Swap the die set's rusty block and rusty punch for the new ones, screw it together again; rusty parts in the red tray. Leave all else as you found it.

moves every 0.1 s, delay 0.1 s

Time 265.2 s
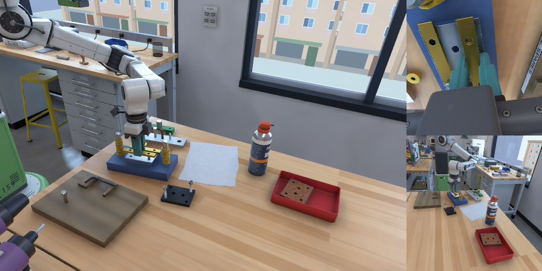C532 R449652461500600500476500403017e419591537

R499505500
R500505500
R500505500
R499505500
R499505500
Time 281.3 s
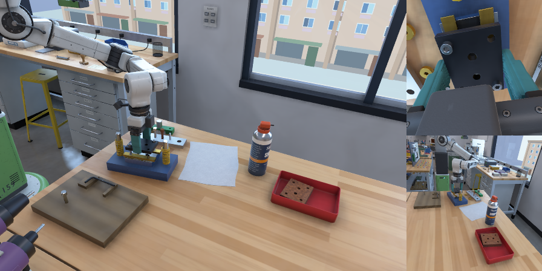C532 R450648467500600500476500403072e416591542

R499500500
R500502500
R500503500
R500503500
R499503500
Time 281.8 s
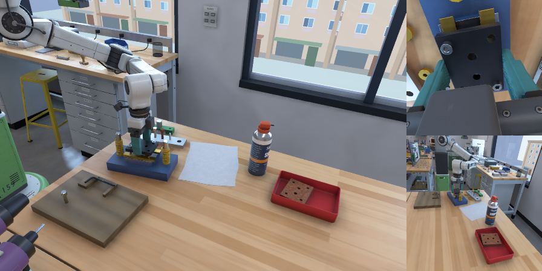C532 R450650467500600500476500403072e416591542

R499503500
R500504500
R500504500
R500504500
R500503500
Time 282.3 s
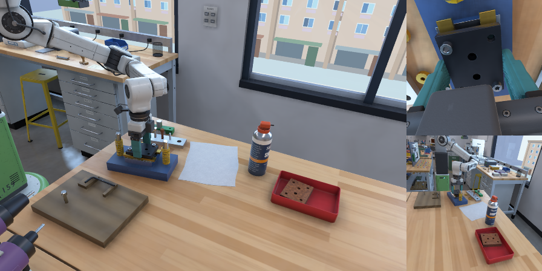C532 R450653467500600500476500403072e415593542

hold
hold
R500501500500500500516
hold
hold
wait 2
